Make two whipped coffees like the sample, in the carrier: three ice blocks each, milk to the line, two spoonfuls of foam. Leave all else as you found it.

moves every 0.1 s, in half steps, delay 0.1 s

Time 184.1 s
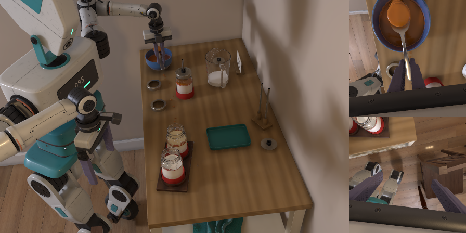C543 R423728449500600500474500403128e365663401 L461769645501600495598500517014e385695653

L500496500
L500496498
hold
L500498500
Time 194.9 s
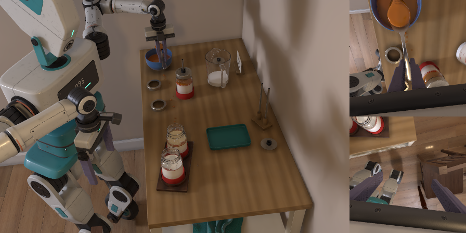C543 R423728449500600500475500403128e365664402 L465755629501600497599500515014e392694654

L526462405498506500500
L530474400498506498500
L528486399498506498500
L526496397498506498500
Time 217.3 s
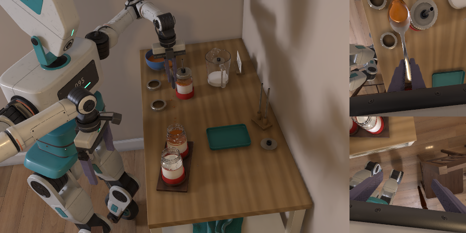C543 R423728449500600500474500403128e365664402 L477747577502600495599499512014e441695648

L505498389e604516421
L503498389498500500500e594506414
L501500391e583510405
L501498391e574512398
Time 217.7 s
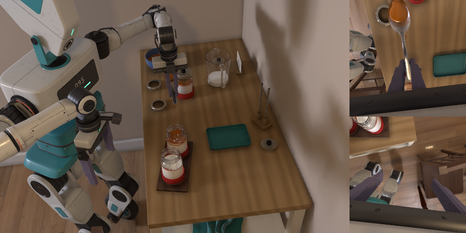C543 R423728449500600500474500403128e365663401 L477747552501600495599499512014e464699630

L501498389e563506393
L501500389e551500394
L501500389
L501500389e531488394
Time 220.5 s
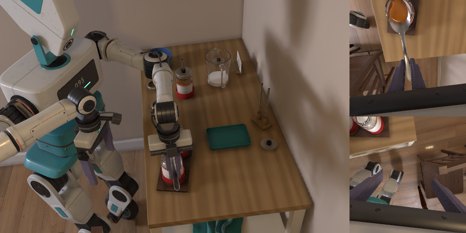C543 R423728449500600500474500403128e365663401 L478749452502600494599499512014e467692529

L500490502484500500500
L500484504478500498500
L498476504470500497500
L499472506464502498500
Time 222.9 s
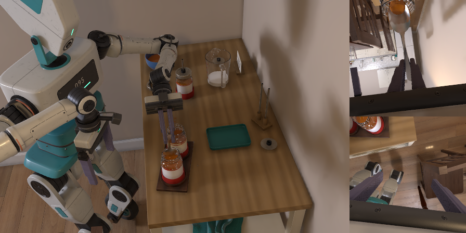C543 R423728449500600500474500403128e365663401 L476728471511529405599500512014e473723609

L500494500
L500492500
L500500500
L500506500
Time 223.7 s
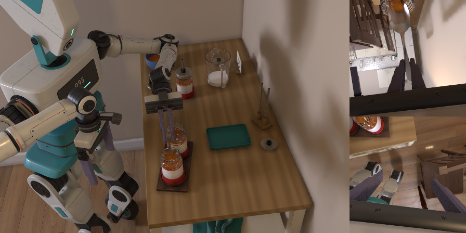C543 R423728449500600500474500403128e365663401 L476727471511529405599500512014e473723609

L500502500
L500494500
L500498500
L500506500
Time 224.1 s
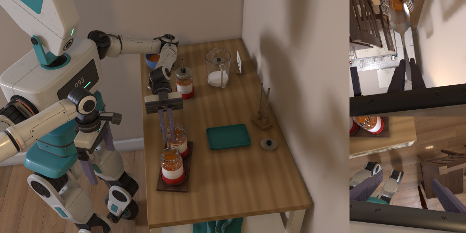C543 R423728449500600500474500403128e365663401 L476727471511529405599500512014e473723609

L500502500
L500494500
L498498500
L498506500
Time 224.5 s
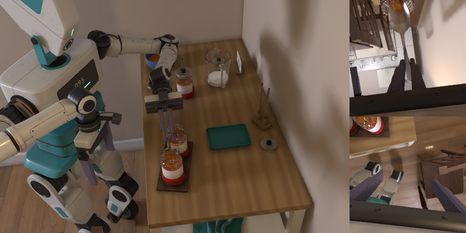C543 R423728449500600500474500403128e365663401 L476727471511529405599500512014e473723609

L500506500
hold
hold
hold
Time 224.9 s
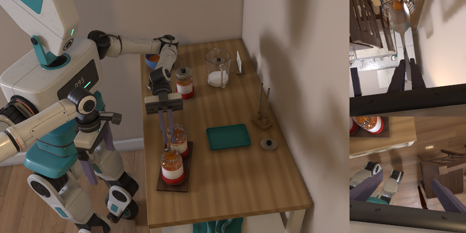C543 R423728449500600500474500403128e365663401 L476728471511529405599500512014e473723609

hold
hold
hold
L501502492508500501500
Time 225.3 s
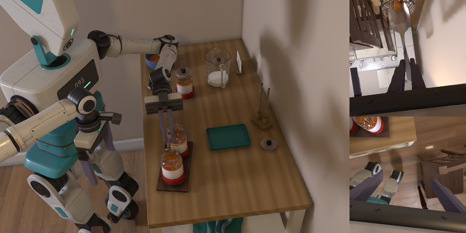C543 R423728449500600500474500403128e365663401 L476728471511529405599500512014e473723609

L502508484518498502500
L505514469532498503500e538462436
L506518461543498506500
L506518457549498507500
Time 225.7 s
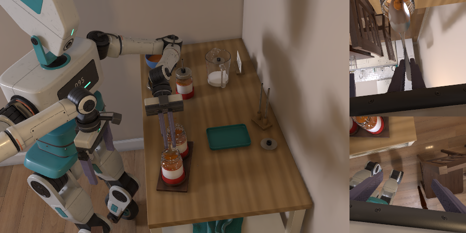C543 R423728449500600500474500403128e365664401 L477730466511545412599500513014e477719601

L504518459551500505500
L504518463551500505500
L504520465549498505500
L503524474549498505500
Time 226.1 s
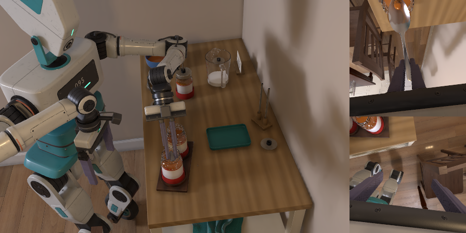C543 R423728449500600500474500403128e365664402 L478735457508576436599500513014e484706575

L504526481549498505500
L503524488547500505500
L502522496543500506500
L502516522530498503500
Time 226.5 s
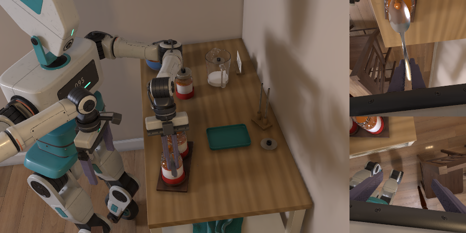C543 R423728449500600500474500403128e365664402 L478740453504595468599500513014e479695551

L503508546516498500500
L504504560506498501500
L501502564
L500500574502500502500
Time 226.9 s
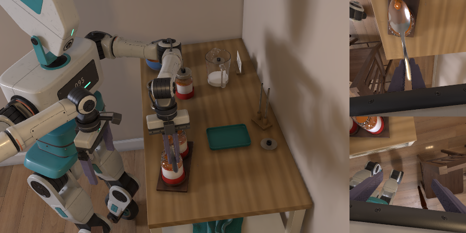C543 R423728449500600500475500403128e365664401 L478742464504598478599499514014e479693549

L499500591
L498500603
L499500607
L499500607502498502500
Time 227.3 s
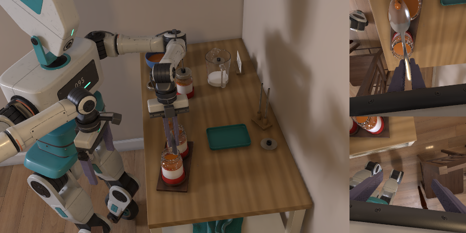C543 R423728449500600500474500403128e365664401 L478742484504598479599499514014e483695568

L499502607
L499500607
L499500609
L501500608
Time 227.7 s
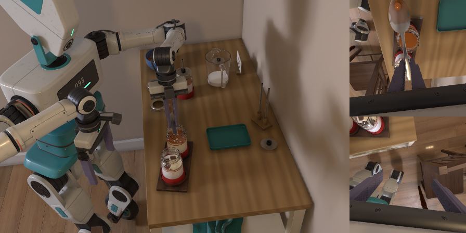C543 R423728449500600500474500403128e365664401 L478742508504598479599499515014e483697591

L499500607500498500500
L499500607
L501500606
L501500606502500502500
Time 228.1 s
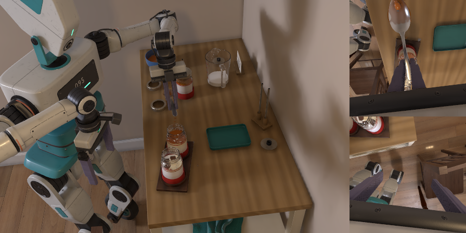C543 R423728449500600500474500403128e365664401 L477742532504597478599499516014e475698615

L499500607
L499500609
L499500607
L499500607502498500500
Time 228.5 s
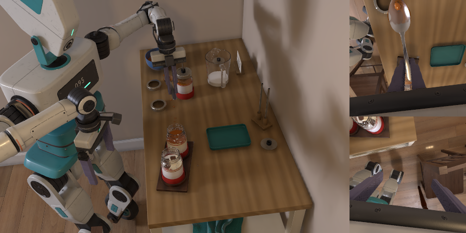C543 R423728449500600500474500403128e365664401 L477742555504598478599500516014e457697637

L497502607
L493502607e394492549
L493502607500498502500
L491502605
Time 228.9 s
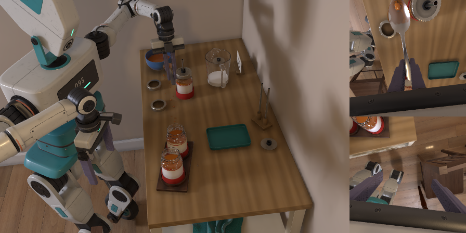C543 R423728449500600500474500403128e365664401 L476743579504598478599500517014e433695651

L487504606500500500500
L481506605
L476506603500498500500e410504503
L472512601498498500500e415514499
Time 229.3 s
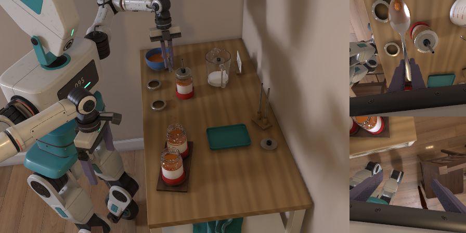C543 R423728449500600500474500403128e365664401 L473744602504597477598500517014e409693656

L470520600498500498500
L472530595498500498500
L471538593496500500500
L473544589496500500500
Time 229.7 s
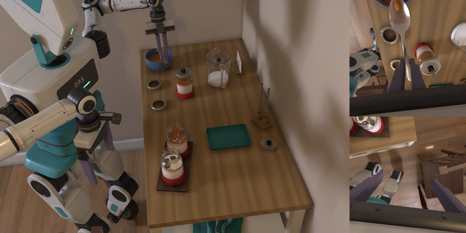C543 R423728449500600500474500403128e365663401 L466749624505596473598500518014e391696654

L476546581496500498500e469516491
Re498508500 L482538562498502498500e479518494
L488526541498502500500
L494512519500500500500
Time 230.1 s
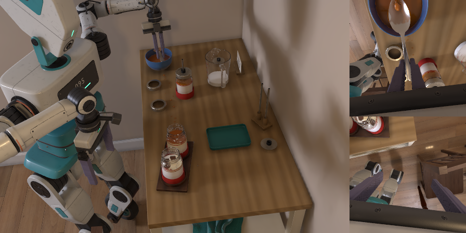C543 R423728449500600500475500403128e365664401 L461758640506595469598499517014e383700652

L496504504
hold
hold
hold
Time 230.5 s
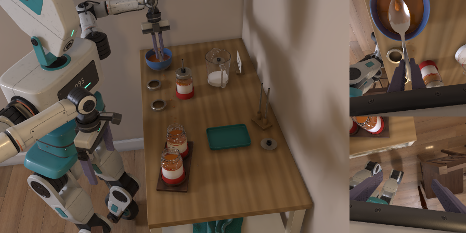C543 R423728449500600500474500403128e365664401 L461759641506595470598499518014e382700652

hold
hold
hold
hold
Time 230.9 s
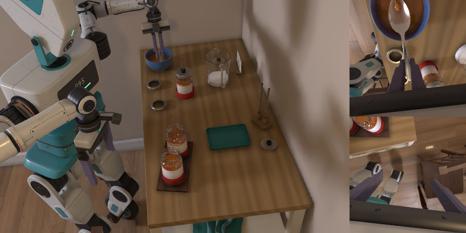C543 R423728449500600500474500403128e365664402 L461759641506595470598499518014e382700652

hold
hold
hold
hold
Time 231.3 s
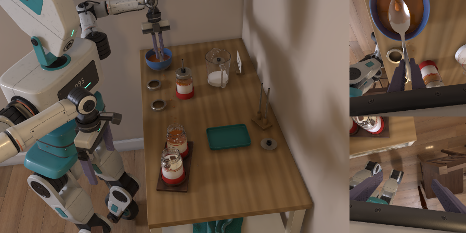C543 R423728449500600500474500403128e365664402 L461759641506595470598499518014e382700652

L500500504492500499500
L501500508481502496500
L501500512467504493500
L500502516459504492500
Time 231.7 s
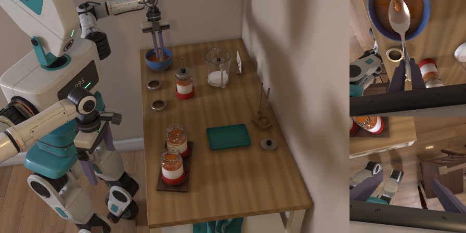C543 R423728449500600500474500403128e365664401 L461759642508591460599499517014e383701652

L498512518463502494500
L499522514471502495500
L499530510484502498500e519502504
L499536508e510494503
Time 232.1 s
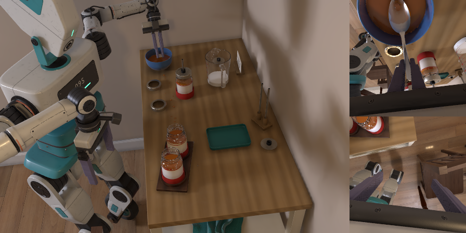C543 R423728449500600500474500403128e365664401 L461762646511577437599499515014e387708653

L499536508506498501500e500498500
L499532508516498502500
L499524506528500503500
L498516502539500506500
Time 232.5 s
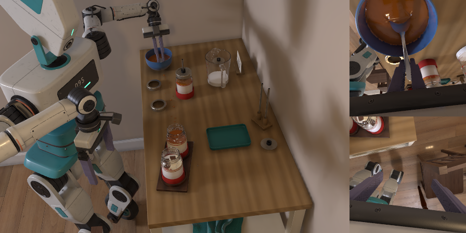C543 R423728449500600500474500403128e365664401 L460770648510581443599499515014e388706653

L500510496545500507500
L501508490547500509500
L503508490549500509500e504464502
L503508492547500507500e512470503
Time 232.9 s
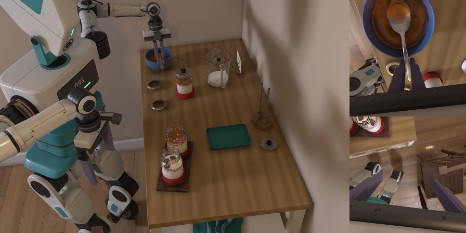C543 R423728449500600500474500403128e365664401 L460773646504597475599500515014e384698652

L501504494535500506500e517472504
L500498496524500504500
L500496498
L500496500504500502500
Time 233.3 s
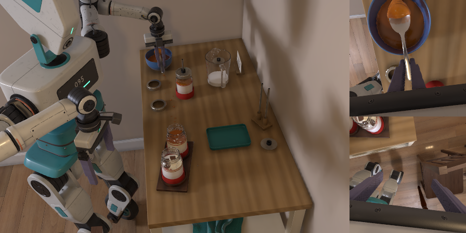C543 R423728449500600500474500403128e365663401 L461773645500600499599500515014e387692653

L500496500
L500496500
hold
L498496500
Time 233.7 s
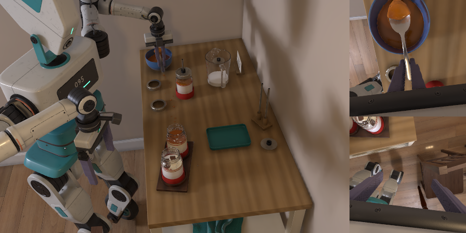C543 R423728449500600500474500403128e365663401 L461772645500600500599500515014e388691653

L500496500
L500496500
L500496500
L500496500
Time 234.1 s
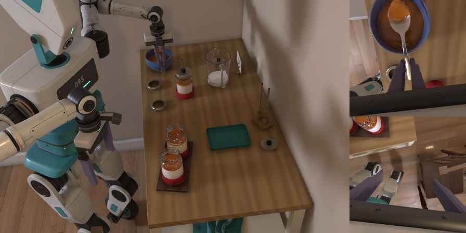C543 R423728449500600500474500403128e365663401 L461771645500600500599500515014e387691653

L500494500498500500500
L500494500
L500494498498500498500
L500494498496500498500
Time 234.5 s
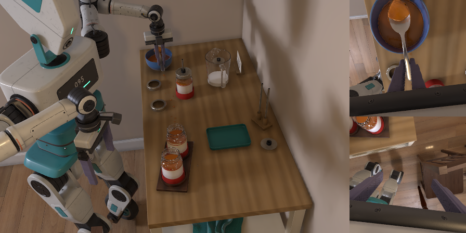C543 R423728449500600500474500403128e365663401 L461770645500600499599500515014e387691653

hold
L500496500498500500500
L500494500498500500500
L500494500498500500500
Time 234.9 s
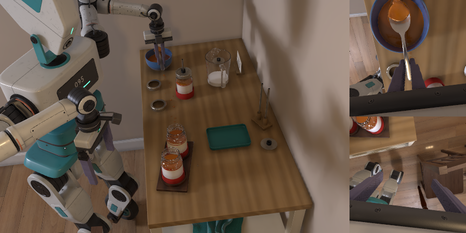C543 R423728449500600500474500403128e365663401 L461769645500600496599500515014e386691653

L502494500
hold
L500496498
L500496498
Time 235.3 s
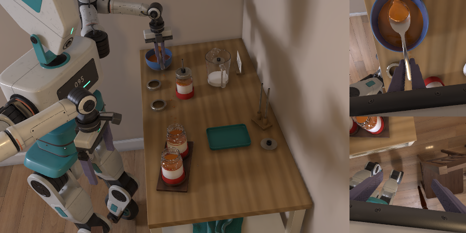C543 R423728449500600500474500403128e365663401 L461768645500600495599500515014e386691653

L500496500
L500496500
hold
hold
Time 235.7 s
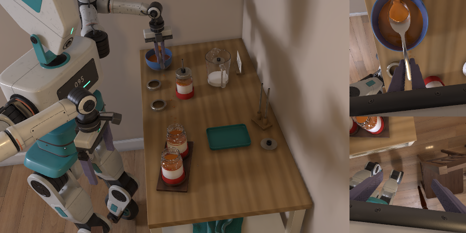C543 R423728449500600500474500403128e365663401 L461767645500600495599500515014e386691653

hold
L500498500
hold
hold
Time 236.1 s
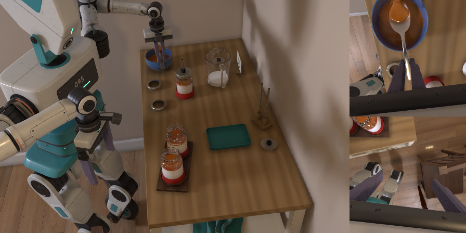C543 R423728449500600500474500403128e365663401 L461767644500600495599500515014e386691653

hold
hold
hold
hold
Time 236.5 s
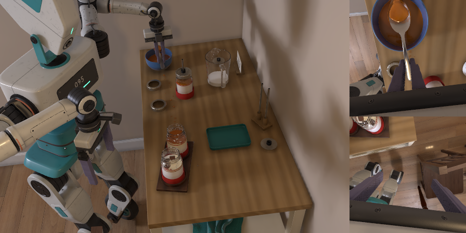C543 R423728449500600500474500403128e365663401 L461767644500600495599500515014e386691653

hold
hold
hold
hold
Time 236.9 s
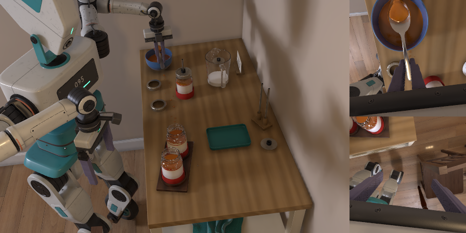C543 R423728449500600500474500403128e365663401 L461767644500600495599500515014e386691653

hold
hold
hold
hold
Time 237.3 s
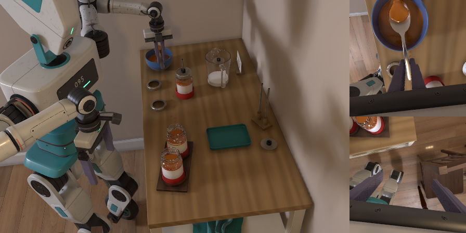C543 R423728449500600500474500403128e365663401 L461767644500600495599500515014e386691653

hold
hold
hold
hold
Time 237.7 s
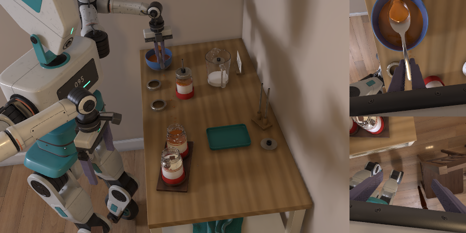C543 R423728449500600500474500403128e365663401 L461767644500600495599500515014e386691653

hold
hold
hold
hold
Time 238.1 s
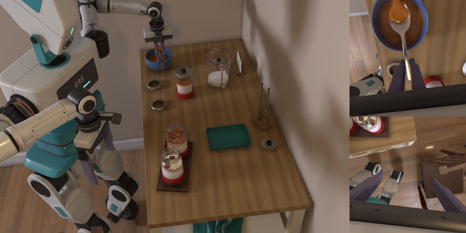C543 R423728449500600500474500403128e365663401 L461767644500600495599500515014e386691653

hold
hold
hold
hold
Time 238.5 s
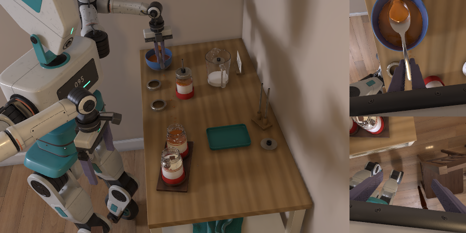C543 R423728449500600500474500403128e365663401 L461767644500600495599500515014e386691653

hold
hold
hold
hold
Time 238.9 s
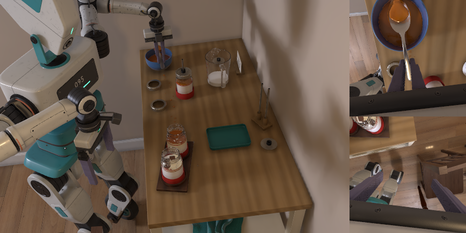C543 R423728449500600500474500403128e365663401 L461767644500600495599500515014e386691653

hold
hold
hold
hold
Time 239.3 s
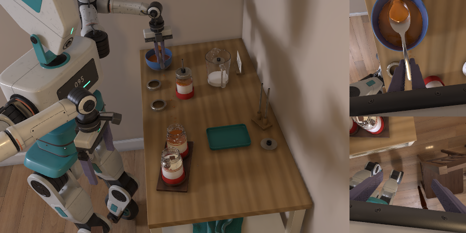C543 R423728449500600500474500403128e365663401 L461767644500600495599500515014e386691653

hold
hold
hold
hold
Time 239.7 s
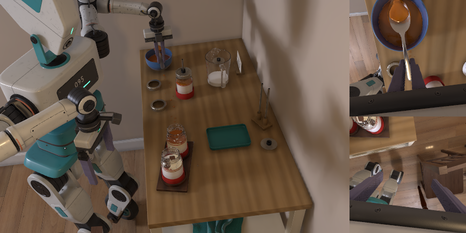C543 R423728449500600500474500403128e365663401 L461767644500600495599500515014e386691653

hold
hold
hold
hold
